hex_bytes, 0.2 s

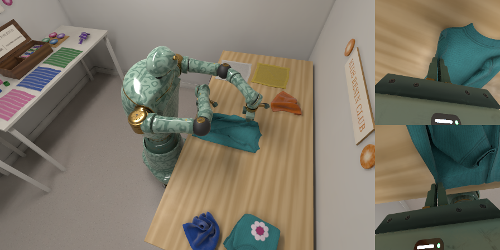R 25 1042 885, 4 99 9, -34 10 -93, 5. L 295 1028 793, 3 99 10, -24 10 -97, 5. Base. Camera 1894, -7 80 60, 100 8 0

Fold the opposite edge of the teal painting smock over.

80385F7EC8937FB803F177EF8A97D98688067FFEFF800800800
